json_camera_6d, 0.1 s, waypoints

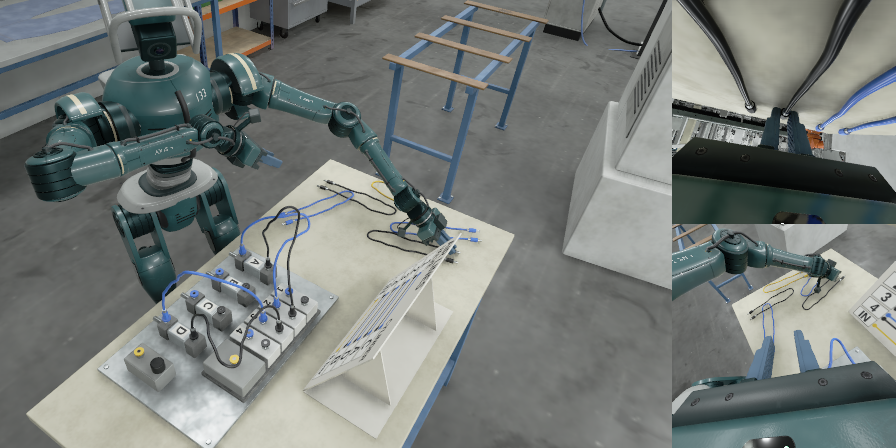R -157 -160 1234, 59 19 79, 59 56 -58, 29. L 346 73 1498, 68 69 26, 34 -61 72, 11. Base. Camera 1038, 6 -75 -66
{"right": {"position": [-0.157, -0.160, 1.234], "rotation": [0.547, -0.808, -0.219, 0.595, 0.560, -0.577], "gripper": 0.029}, "left": {"position": [0.346, 0.073, 1.498], "rotation": [-0.655, 0.397, 0.643, 0.338, -0.607, 0.719], "gripper": 0.011}, "base": [0.000, 0.000, 0.000]}

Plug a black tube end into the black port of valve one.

{"right": {"position": [-0.157, -0.160, 1.234], "rotation": [0.556, -0.803, -0.216, 0.586, 0.563, -0.583], "gripper": 0.036}, "left": {"position": [0.347, 0.068, 1.495], "rotation": [-0.657, 0.394, 0.643, 0.339, -0.607, 0.719], "gripper": 0.000}, "base": [0.001, 0.000, 0.000]}
